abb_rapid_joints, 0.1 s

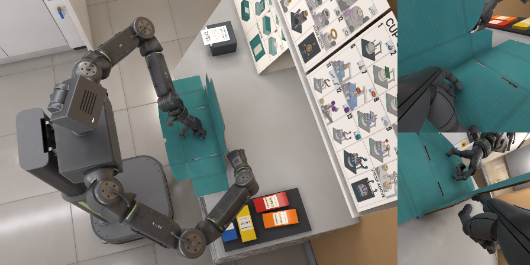R joints 61 43 -75 82 119 -52 -100, 546 -110 36, 33 30 -90, -33 93 18, 0, tips 33 70 72, 26 119 82, 4 30 61, -8 28 56, -16 27 61. L joints 67 47 -104 125 21 -43 101, 396 23 8, -15 -47 -87, -97 25 3, 42, tips 10 1 96, 13 -72 97, 5 -36 63, -8 -34 55, -18 -33 50. Torso joints 766. Base. Camera 306 -514 1534, 7 34 -94, 97 -23 -1
T_ROB_R: MoveAbsJ [61.0,43.1,-75.2,81.5,118.9,-52.1,-99.6], vmax, fine, tool0;
T_ROB_R: g_MoveTo 0.0;
T_ROB_R: Set_thumb [32.9,69.6,72.2];
T_ROB_R: Set_index [25.7,118.9,82.5];
T_ROB_R: Set_middle [4.5,29.6,60.8];
T_ROB_R: Set_ring [-7.7,27.8,56.0];
T_ROB_R: Set_little [-15.8,26.9,61.5];
T_ROB_L: MoveAbsJ [67.1,46.6,-104.5,124.9,20.9,-43.0,101.4], vmax, fine, tool0;
T_ROB_L: g_MoveTo 42.5;
T_ROB_L: Set_thumb [9.7,0.8,95.8];
T_ROB_L: Set_index [13.5,-72.1,96.9];
T_ROB_L: Set_middle [5.2,-36.5,62.6];
T_ROB_L: Set_ring [-8.4,-33.5,55.4];
T_ROB_L: Set_little [-18.1,-32.8,50.1];
Set_torso [766.3];
Set_base [0.0,0.0,0.0];

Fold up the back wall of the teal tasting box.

T_ROB_R: MoveAbsJ [61.5,48.5,-77.7,94.3,108.5,-44.1,-96.6], vmax, fine, tool0;
T_ROB_R: Set_thumb [33.0,69.7,72.2];
T_ROB_R: Set_index [18.6,121.4,80.0];
T_ROB_R: Set_middle [4.5,29.6,60.7];
T_ROB_R: Set_ring [-8.2,27.2,56.1];
T_ROB_R: Set_little [-14.3,27.1,61.7];
T_ROB_L: MoveAbsJ [67.1,45.5,-105.5,122.9,23.3,-42.3,100.7], vmax, fine, tool0;
T_ROB_L: g_MoveTo 47.4;
T_ROB_L: Set_thumb [10.2,0.8,96.4];
T_ROB_L: Set_index [7.5,-81.5,98.9];
T_ROB_L: Set_middle [5.2,-36.5,61.9];
T_ROB_L: Set_ring [-7.7,-33.6,55.5];
T_ROB_L: Set_little [-17.7,-32.7,49.4];
Set_torso [765.1];
